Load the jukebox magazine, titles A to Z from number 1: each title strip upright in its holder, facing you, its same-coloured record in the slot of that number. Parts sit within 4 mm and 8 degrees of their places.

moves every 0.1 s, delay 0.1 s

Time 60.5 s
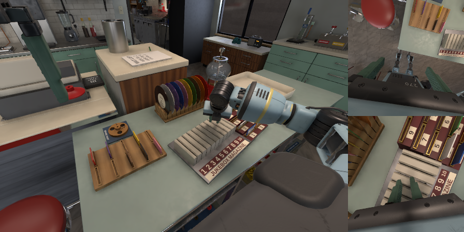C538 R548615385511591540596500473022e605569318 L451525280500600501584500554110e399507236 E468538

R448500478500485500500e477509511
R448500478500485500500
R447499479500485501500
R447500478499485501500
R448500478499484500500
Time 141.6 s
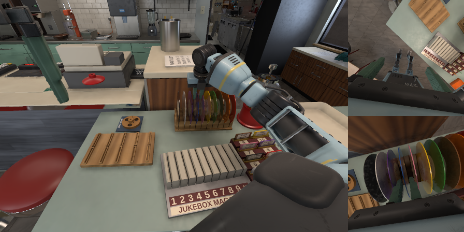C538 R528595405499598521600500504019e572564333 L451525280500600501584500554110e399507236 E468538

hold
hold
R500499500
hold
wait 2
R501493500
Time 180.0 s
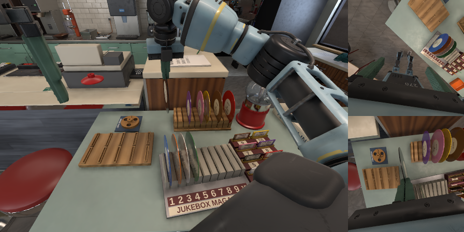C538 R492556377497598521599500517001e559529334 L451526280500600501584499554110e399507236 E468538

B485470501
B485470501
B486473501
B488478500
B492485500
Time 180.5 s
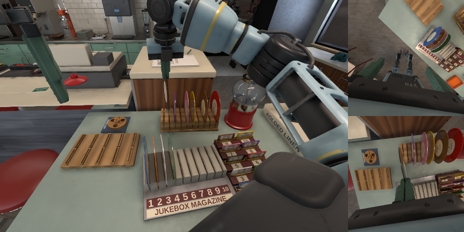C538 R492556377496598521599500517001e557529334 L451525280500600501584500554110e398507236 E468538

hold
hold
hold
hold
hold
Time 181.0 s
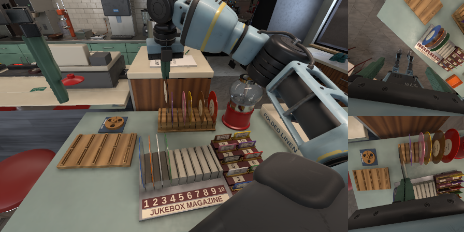C538 R492556377496598521599500517001e559529334 L451526280500600501584500554110e400507236 E468538

hold
hold
hold
R500502494
R503505487
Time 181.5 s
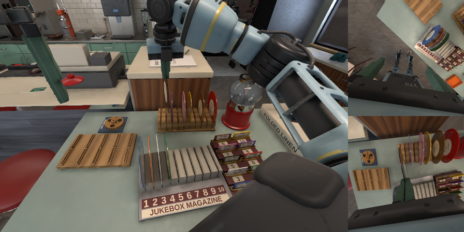C538 R492556377496598521599500517001e559529334 L451525280500600501584500554110e400507236 E468538

R506509476
R507513466
R508516458
R508518455
R509518454e519505498
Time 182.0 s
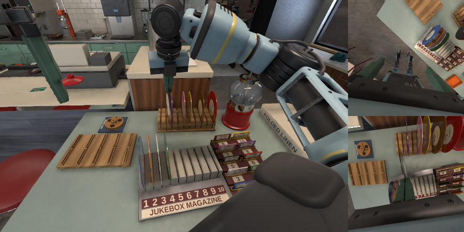C538 R495562362496598521599500517001e568533334 L451525280500600501584500554110e399507236 E468538

R509518454
R509518455
R508519456
R507521460
R506521467
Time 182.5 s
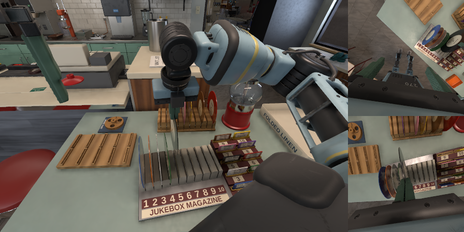C538 R500573336496598521599500517001e576537333 L451525280500600501584500554110e399507236 E468538

R504518479
R502514489
R501508496
hold
hold
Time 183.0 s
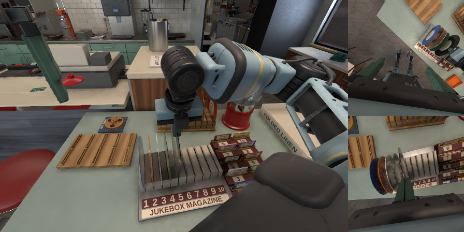C538 R501580328496598521599500517001e577540333 L451525280500600501584500554110e399507236 E468538

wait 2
R500504500
R500508500
R500511499
R500512500e502502500
R500515500
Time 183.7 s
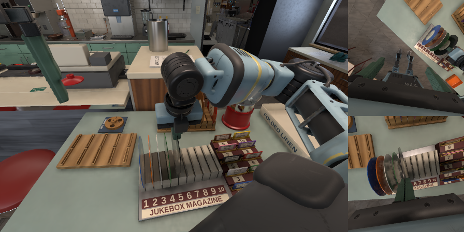C538 R501584328496598521599500517001e577542333 L451525280500600501584500554110e399507236 E468538

R500518500
R500520500
R500519500
R500514500
R500509500
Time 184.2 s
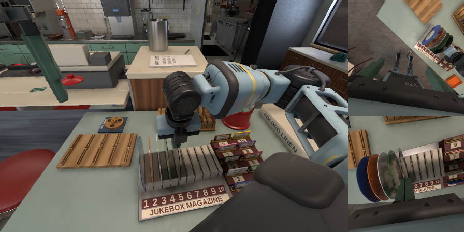C538 R501593328497598521599500517001e578546333 L451525280500600501584500554110e399507236 E468538

hold
hold
hold
R500500499500499500519
hold
hold
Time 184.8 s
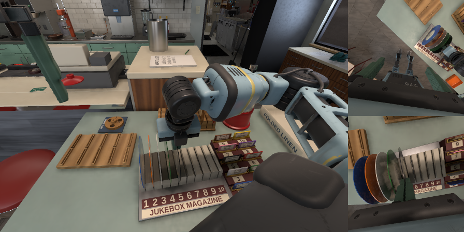C538 R501595328496598521598500517009e578547333 L451525280500600501584500554110e399507236 E468538

hold
hold
hold
R500493501
R501484502
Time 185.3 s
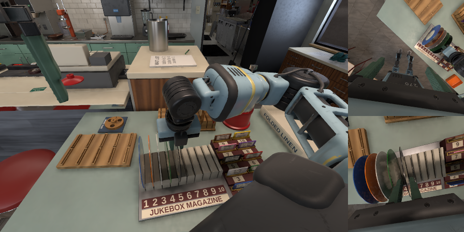C538 R501595328496598521598500518020e578547333 L451525280500600501584500554110e399507236 E468538

R505474508500501500500
R511471517
R519480531500502500500
R527492542e527498490
R530498547500502500500e528500489
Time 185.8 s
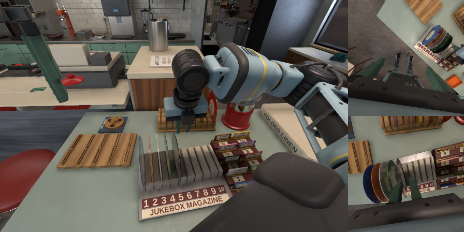C538 R508583338497598521599500516020e584543332 L451525280500600501584500554110e400507236 E468538

R530498548500503500500e523501490
R529498548500503500500e517502492
R529498547500502500500e514501493
R529498547501502500500
R530498548501503500500
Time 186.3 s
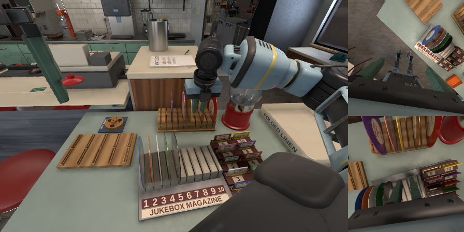C538 R524582364497598520599500512020e595544327 L451525280500600501584500554110e399507236 E468538

R529498547500503500500
R529498547500503500500
R529498548501502500500
R529498547501502499500e493496503
R527501545501503499500
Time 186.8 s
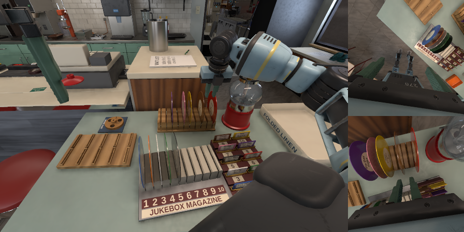C538 R540581389498598520600500507020e596544327 L451525280500600501584500554110e399507236 E468538

R524505540
R516510527501501500500
R508511514501501500500
R502507505
hold
